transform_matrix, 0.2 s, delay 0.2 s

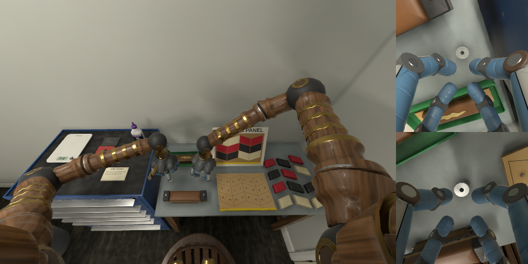R 518 -59 85, 0 0 -100, -94 -33 0, 44, tips 0 -32 179, 32 0 179, 0 32 179, -32 0 179. L 516 151 120, -1 0 -100, -33 94 0, 34, tips 0 28 177, 25 0 176, 0 -25 176, -24 0 176. Base. Camera 118 -4 886, 68 -4 -73, -6 -100 0
right matrix: 0.330 -0.944 -0.004 0.518 -0.944 -0.330 -0.001 -0.059 -0.001 0.004 -1.000 0.085; gripper: 0.044; thumb: 0.000 -0.032 0.179; index: 0.032 0.000 0.179; middle: 0.000 0.032 0.179; ring: -0.032 0.000 0.179
left matrix: -0.944 -0.330 -0.009 0.516 -0.330 0.944 -0.003 0.151 0.009 0.000 -1.000 0.120; gripper: 0.034; thumb: 0.000 0.028 0.177; index: 0.025 0.000 0.176; middle: 0.000 -0.025 0.176; ring: -0.024 0.000 0.176
base: 0.000 0.000 0.000

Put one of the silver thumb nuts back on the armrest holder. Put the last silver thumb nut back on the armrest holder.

right matrix: 0.348 -0.937 -0.004 0.521 -0.937 -0.348 -0.003 -0.059 0.002 0.005 -1.000 0.078; thumb: 0.000 -0.031 0.178; index: 0.032 0.000 0.178; middle: 0.000 0.031 0.178
left matrix: -0.732 -0.681 0.000 0.515 -0.681 0.732 -0.007 0.151 0.005 -0.005 -1.000 0.078; gripper: 0.044; thumb: 0.000 0.032 0.179; index: 0.032 0.000 0.179; middle: 0.000 -0.032 0.179; ring: -0.032 0.000 0.179
